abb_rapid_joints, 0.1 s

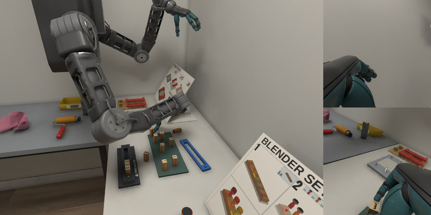R joints 15 35 -40 100 81 -95 -69, 308 -141 52, -31 -7 -95, -41 91 7, 14, tips 15 25 124, 15 65 126, 6 44 74, -10 40 66. L joints 54 14 -22 117 45 -98 -1, 529 55 498, 33 -10 -94, -60 74 -29, 96, tips 15 12 123, 21 -106 124, 4 -106 125, -13 -107 122. Torso joints 442. Base. Camera 190 -927 562, 19 88 -44, 98 -20 1
T_ROB_R: MoveAbsJ [15.4,34.9,-39.8,99.7,80.7,-94.7,-69.4], vmax, fine, tool0;
T_ROB_R: g_MoveTo 14.2;
T_ROB_R: Set_thumb [15.4,25.3,124.2];
T_ROB_R: Set_index [15.5,65.3,125.7];
T_ROB_R: Set_middle [6.4,43.7,74.0];
T_ROB_R: Set_ring [-9.7,40.5,65.6];
T_ROB_L: MoveAbsJ [53.6,13.8,-22.1,117.0,44.9,-98.5,-1.2], vmax, fine, tool0;
T_ROB_L: g_MoveTo 96.0;
T_ROB_L: Set_thumb [15.0,12.0,123.1];
T_ROB_L: Set_index [21.1,-105.7,124.2];
T_ROB_L: Set_middle [4.0,-106.2,125.3];
T_ROB_L: Set_ring [-12.6,-106.9,121.5];
Set_torso [442.3];
Set_base [0.0,0.0,0.0];

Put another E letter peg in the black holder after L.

T_ROB_R: MoveAbsJ [15.3,34.8,-40.0,99.1,80.4,-94.4,-69.9], vmax, fine, tool0;
T_ROB_R: g_MoveTo 8.3;
T_ROB_R: Set_thumb [15.4,28.2,124.2];
T_ROB_R: Set_index [15.5,59.3,125.7];
T_ROB_R: Set_middle [6.4,43.9,74.1];
T_ROB_R: Set_ring [-9.8,41.1,64.9];
Set_base [-0.1,-0.1,0.0];
